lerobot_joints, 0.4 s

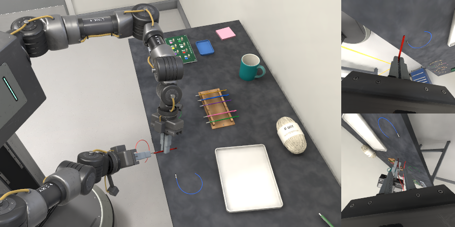R joints 99 2 -125 105 -5 -28 -120, 508 156 158, 34 75 -57, -75 -15 -64, 28. L joints 79 51 -87 101 -58 5 32, 545 240 102, 14 -49 -86, 93 -22 28, 3. Torso joints 797. Camera 857 -299 1081, -29 55 -78, 90 44 -3
{"right_j1.pos": 98.5, "right_j2.pos": 2.4, "right_j3.pos": -124.8, "right_j4.pos": 104.8, "right_j5.pos": -4.8, "right_j6.pos": -27.8, "right_j7.pos": -120.2, "right_grip.pos": 26, "left_j1.pos": 78.6, "left_j2.pos": 50.7, "left_j3.pos": -86.9, "left_j4.pos": 101.1, "left_j5.pos": -57.9, "left_j6.pos": 4.7, "left_j7.pos": 31.9, "left_grip.pos": 3, "t1.pos": 796.8}

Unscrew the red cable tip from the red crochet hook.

{"right_j1.pos": 99.6, "right_j2.pos": 8.2, "right_j3.pos": -120.6, "right_j4.pos": 112.2, "right_j5.pos": -9.6, "right_j6.pos": -29.8, "right_j7.pos": -102.6, "right_grip.pos": 26, "left_j1.pos": 78.6, "left_j2.pos": 50.7, "left_j3.pos": -86.9, "left_j4.pos": 101.1, "left_j5.pos": -57.9, "left_j6.pos": 4.7, "left_j7.pos": 31.9, "left_grip.pos": 0, "t1.pos": 796.8}
